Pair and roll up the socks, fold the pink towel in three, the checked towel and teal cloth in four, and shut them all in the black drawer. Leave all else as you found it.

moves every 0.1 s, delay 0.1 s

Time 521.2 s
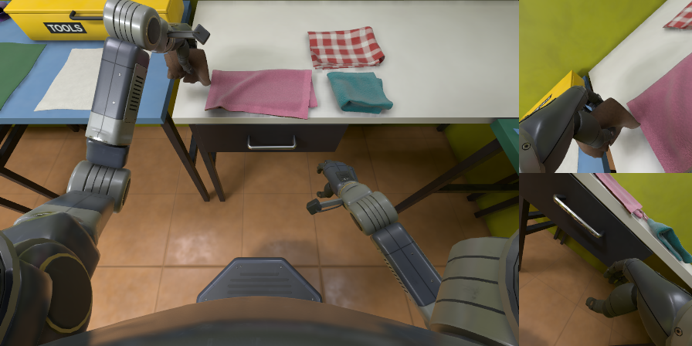C562 R547657322498598518492482598052t555539619i523608622m504603628r487591622l471586608e586618218 L455606388502598517490517402023t516473624i521435625m504435626r487440622l473439609e422606297 E500562

Rt492554461m500533482r497539481l491527483
Ri501509492r498521486l495518485
Rt493509494i501505495m501508492r499511491l498508493
Rt498502500i499489507m501497501r500503497l499502498
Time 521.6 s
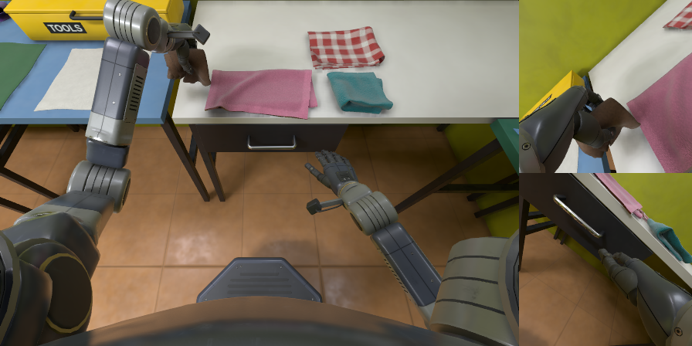C562 R547657322498598518492482598028t562600576i526639602m504646609r483637605l461617591e586618218 L455606388502598517490517402023t516473624i521435625m504435626r487440622l473439609e422606297 E500562

Rt502497502i498463513m500473512r501485509l501492506
Rt501497503i497452507m500450510r503458513l504474511
Rt503496502i498460497m500449499r503450505l506459505
Rt504497501i499476492m500467493r502460495l505463497
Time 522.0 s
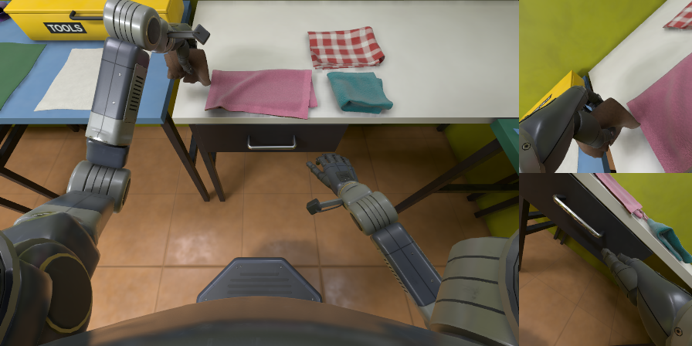C562 R547657322498598518492482598000t561599578i524596612m504607619r485610614l464601598e586618218 L455606388502598517490517402023t516473624i521435625m504435626r487440622l473439609e422606297 E500562

Rm500486495r501480494l503478494
Rt502498501m500495498r501492497l501492497
Rr500496497l501496497
Rr500498498e495503499
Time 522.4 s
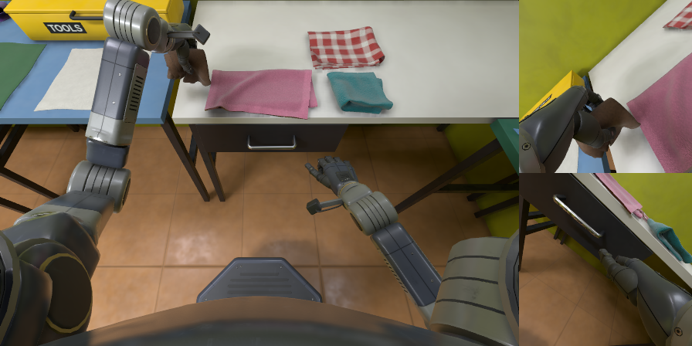C562 R547657322498598518492482598000t564596579i523580605m505585612r487580608l468571593e586618218 L455606388502598517490517402023t516473624i521435625m504435626r487440622l473439609e422606297 E500562

Re485506494
Re478508492
Re476508492
Re476507493
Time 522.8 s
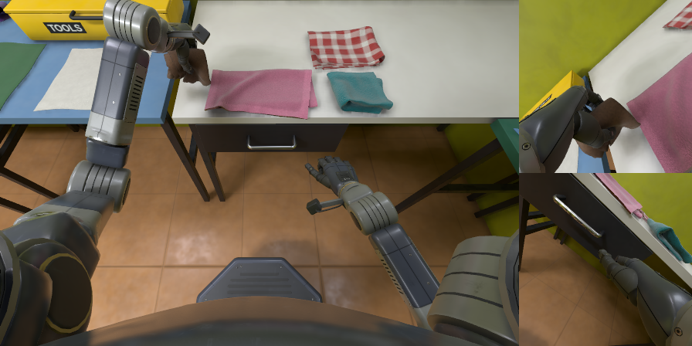C562 R547657322498598518492482598000t565595580i523580605m505584611r487578606l468569591e578620215 L455606388502598517490517402023t516473624i521435625m504435626r487440622l473439609e422606298 E500562

Re476506494
Re477505495
Re478505496
Re479504497
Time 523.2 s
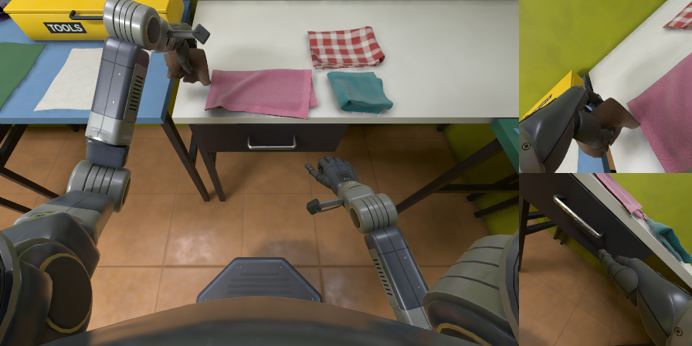C562 R547657322498598518492482598000t565595580i523580605m505584611r487578606l468569591e568622212 L455606388502598517490517402023t516473624i521435625m504435626r487440622l473439609e422606297 E500562

Re479504498
Re479503498
Re480502499
R499499500501500500500e484501498
